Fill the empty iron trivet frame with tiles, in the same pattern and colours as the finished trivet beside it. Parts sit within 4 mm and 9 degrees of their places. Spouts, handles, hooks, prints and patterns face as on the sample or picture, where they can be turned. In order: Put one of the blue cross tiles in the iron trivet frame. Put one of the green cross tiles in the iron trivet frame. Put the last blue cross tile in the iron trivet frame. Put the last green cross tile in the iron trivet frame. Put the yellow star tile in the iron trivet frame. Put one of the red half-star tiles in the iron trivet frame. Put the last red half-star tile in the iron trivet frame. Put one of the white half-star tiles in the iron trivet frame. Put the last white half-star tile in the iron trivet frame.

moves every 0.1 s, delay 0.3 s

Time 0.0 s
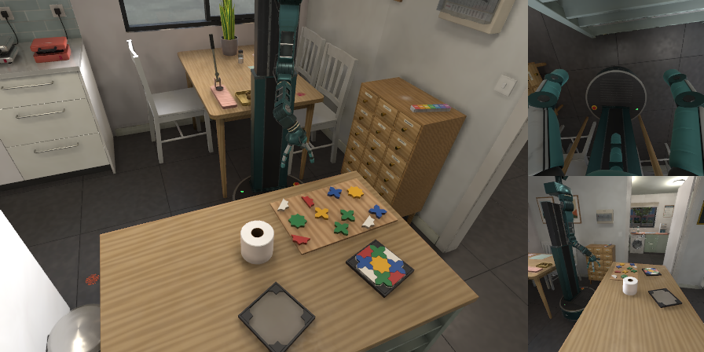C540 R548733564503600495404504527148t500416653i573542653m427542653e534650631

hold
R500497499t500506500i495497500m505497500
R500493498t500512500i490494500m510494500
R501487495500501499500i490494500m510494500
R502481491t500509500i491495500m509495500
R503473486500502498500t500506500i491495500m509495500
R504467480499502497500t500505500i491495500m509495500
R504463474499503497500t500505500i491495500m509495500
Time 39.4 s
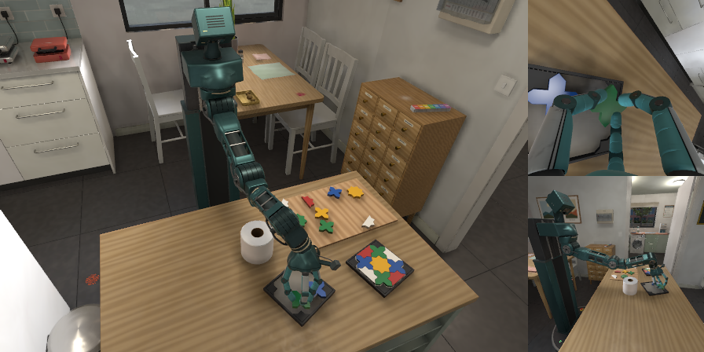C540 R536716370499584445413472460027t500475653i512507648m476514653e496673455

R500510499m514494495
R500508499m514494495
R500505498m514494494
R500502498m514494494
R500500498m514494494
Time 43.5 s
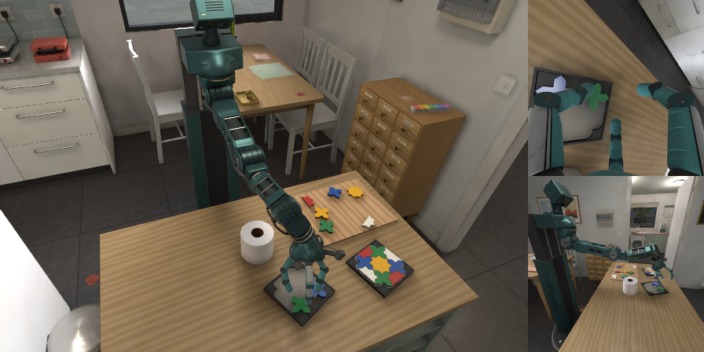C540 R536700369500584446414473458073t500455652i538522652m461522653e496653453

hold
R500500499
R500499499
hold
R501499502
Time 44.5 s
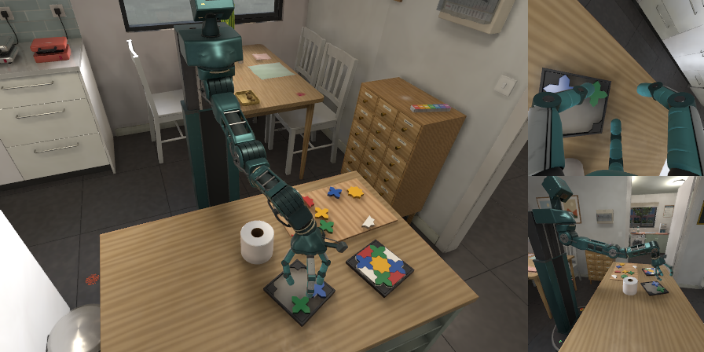C540 R538696372499585447413473459073t500455652i538522652m461522653e497655456

R521501554502505500500
R522503555502506500500
R522504555502506500500
R522505555502505500500
R522507555502505500500
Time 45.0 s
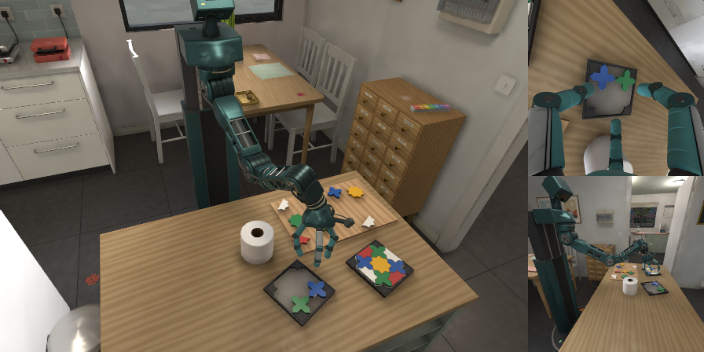C540 R548697399494586449410474466073t500455652i538522652m461522653e504676470

R522508555502506500500
R521508555502506500500
R521509554502505500500
R522510554502505500500
R522511554502505499500
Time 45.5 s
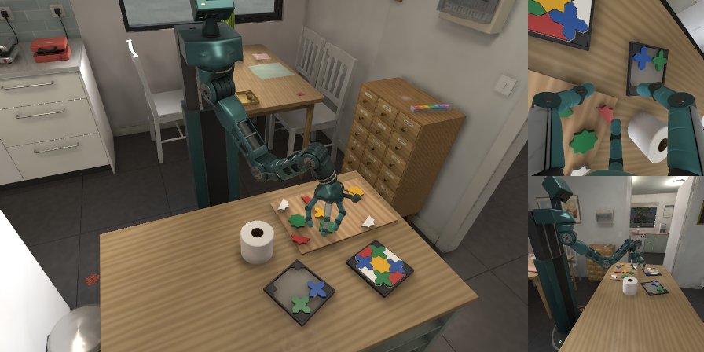C540 R559701430490588453406475475073t500455652i538522652m461522653e511688488

R521512554502505499500
R521513554502505500500
R521514554501505500500
R521515553501505499500
R520515550502505499500
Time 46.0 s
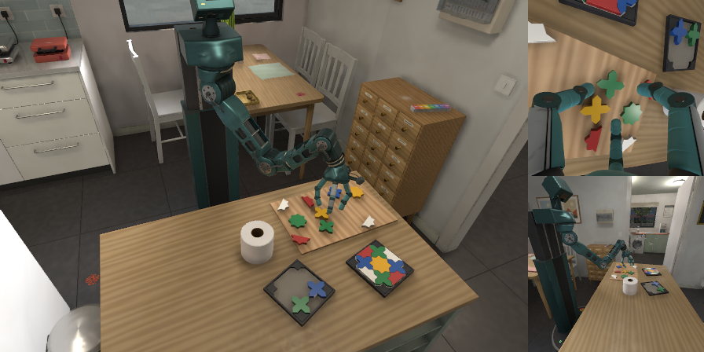C540 R571707461486589457404477483073t500455652i538522652m461522653e516694505

R517515545502504500500
R513513536501503499500
R509510524501502499500
R505506513501502500500
R502503505
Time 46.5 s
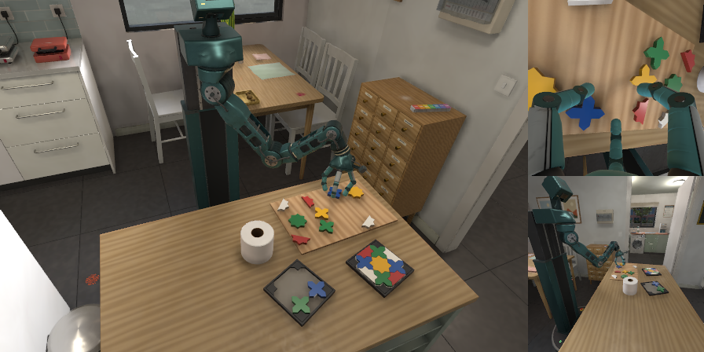C540 R580715487483590460403478491073t500455652i538522652m461522653e519696519

hold
hold
hold
hold
R501503502t500504500i496498500m504498499
R501508505500499499500t500510500i492495500m509495499
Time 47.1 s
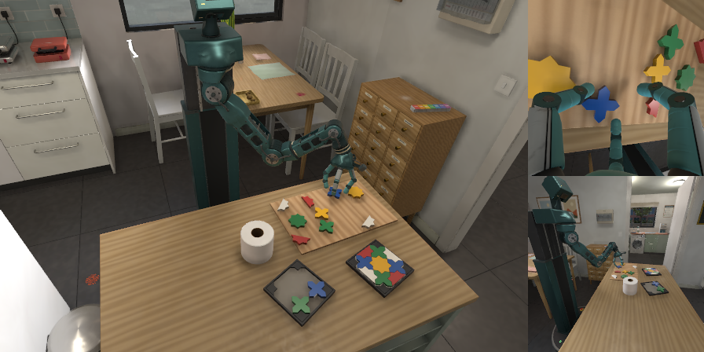C540 R582717490483590461403478492073t500455652i538522652m461522653e519696521

R500510505t500512500i490494500m511494500
R500510503t500511500i490494500m510494500
R500507502t500511500i490494500m510494500
R500504501t500511500i490494500m510494500
Rt500502499i497498499m503498499
Rt500504498i495497497m507496497
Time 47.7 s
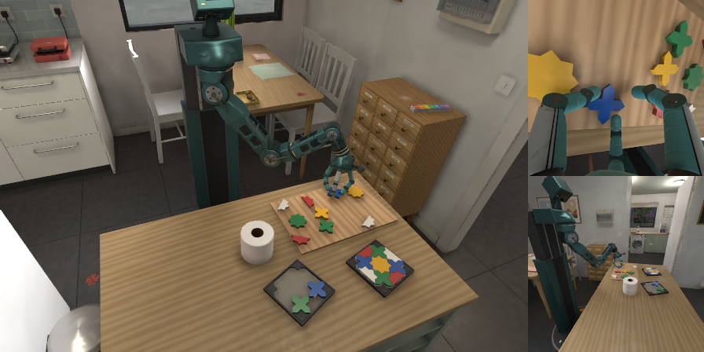C540 R582721492484591461403479492048t500468652i528516652m472516652e517698522

Rt500507497i493496496m511494495
hold
Rt500509497i494497498
R500499500m510494496
R500497500
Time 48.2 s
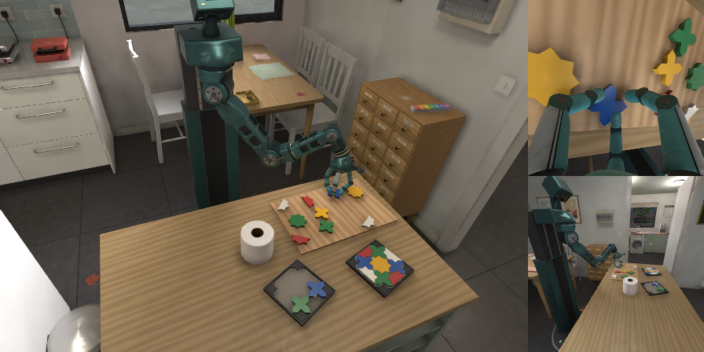C540 R582722492484591461403479492033t500473652i518510649m477513652e517698522

R500494499
R500488494500499500500
R499483487
R498481474500498500500
R497483462500496500500
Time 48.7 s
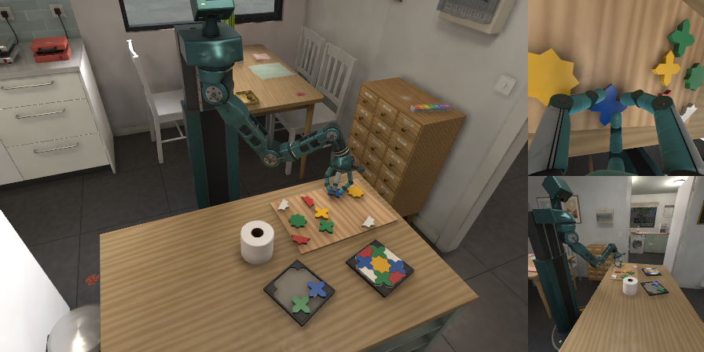C540 R582720492484591461403479491029t500473652i514508648m477513652e518697522

R494487452500495500500
R491490446500495500500
R488493443500495500500
R486495443500495500500
R483496444500495500500
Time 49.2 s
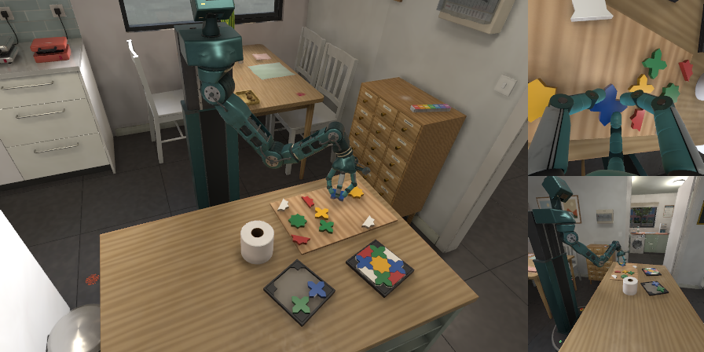C540 R580712473486591460403479485029t500473652i514508648m477513652e520693510

R480497445500495500500
R477499446500495500500
R474499447499495500500
R471500449499495500500
R470500450500495499500
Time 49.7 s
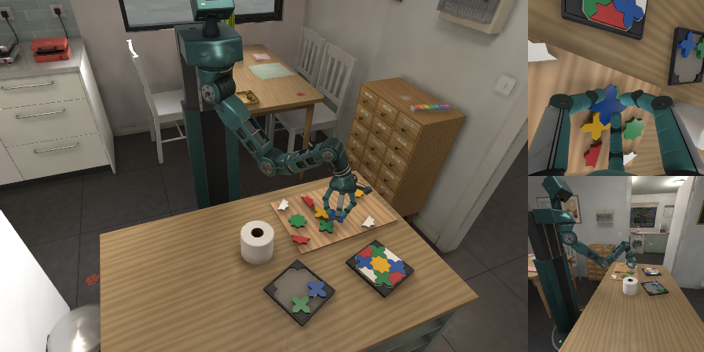C540 R571709441490591459405479476029t500473652i514508648m477513652e515688492

R468502451500495500500
R465502453500495500500
R463503455500495500500
R462504456499496500500
R459506458499496500500
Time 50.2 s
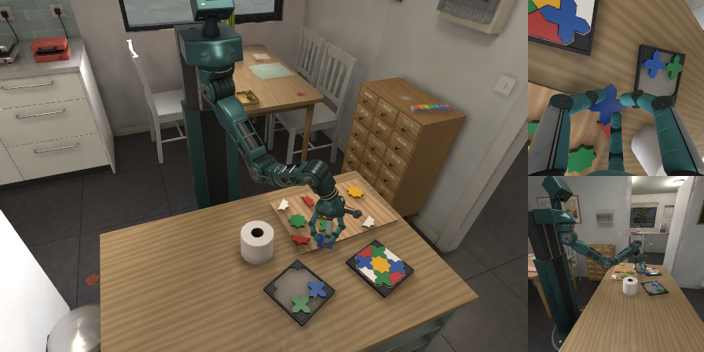C540 R555710413494591458408479467029t500473652i514508648m477513652e505683476

R459506461500495500500
R462507466500496500500
R467507472500497500500
R476506481500498500500
R486504489
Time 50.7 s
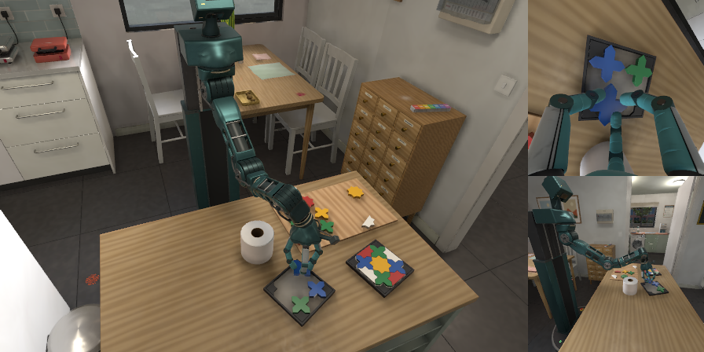C540 R534713390498591458411479459029t500473652i514508648m477513652e493676464

R494502495t500509497m510493496
hold
hold
R500500501500499500500
R500500501i499499500m510493496
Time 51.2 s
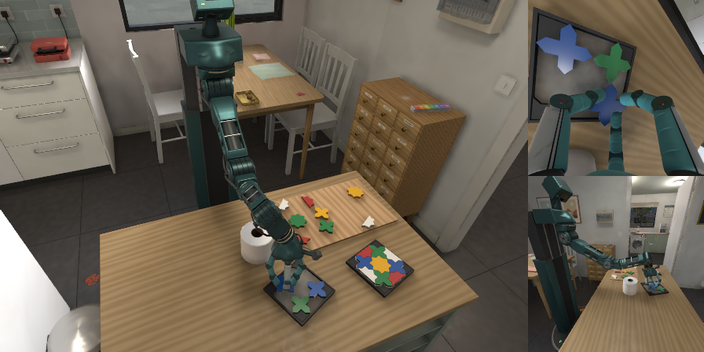C540 R524716382499591458412479457029t500473652i514508648m477513652e489672460

Rm510493496
Rm510493496
Rm510492496
Rm510492496
R499501500m511492496
R499504500500501500500m511492496
R499508500m510492496
R499510500500501500500t500509497m510492495
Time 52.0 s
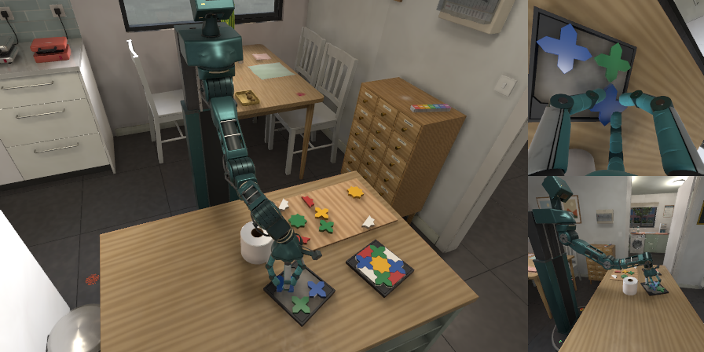C540 R524716382500591458413479456028t500473652i513507648m477513652e488672460

R498509500m511492495
R499507501m511492495
R499504501m510492496
R499501500m510492496
Rm510492496
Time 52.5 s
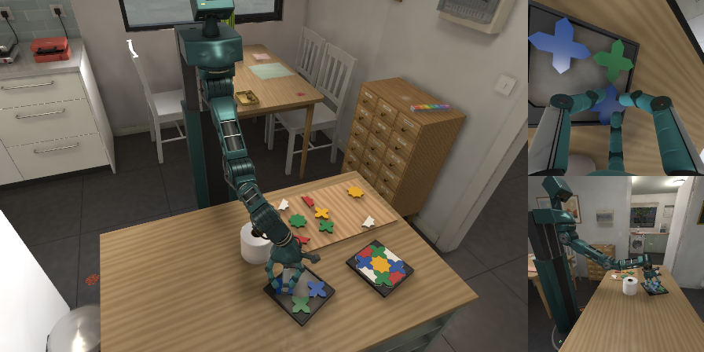C540 R523720382499591458412479457028t500473652i513507648m477513652e488674461

Rm510492495
Rm511492495
Rm511492495
Rm510492495
Rm510492495
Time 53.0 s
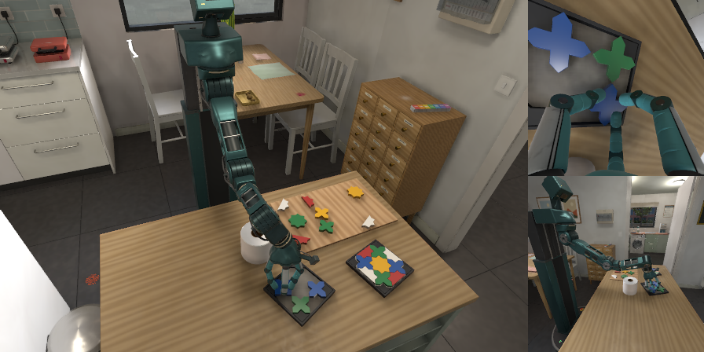C540 R523721382499591458412479457028t500473652i513507648m477513652e488674461

Rm510492495
Rm510492496
Rt500507498m508494497
R499500500t500502499m503498499
Rt500499500m499500500
Rt500499500i501501500
Rt500499500i502501500m498501500
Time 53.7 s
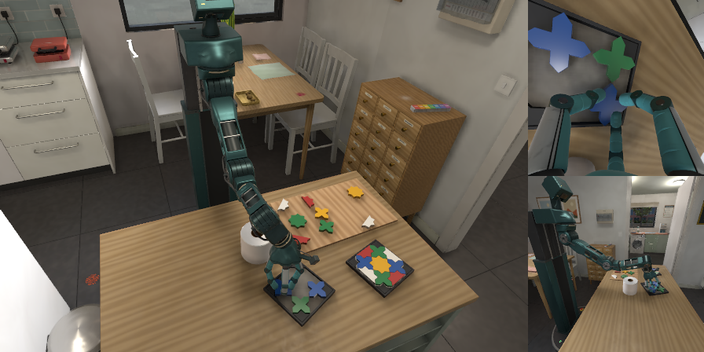C540 R523721382499591458412479457029t500473652i513507648m477513652e488674461

Rt500498500i503502501m498501500
Ri505503501
Rt500499500i508505503
Ri509505503m499501500
R500499499t500498500i509505503m498501500
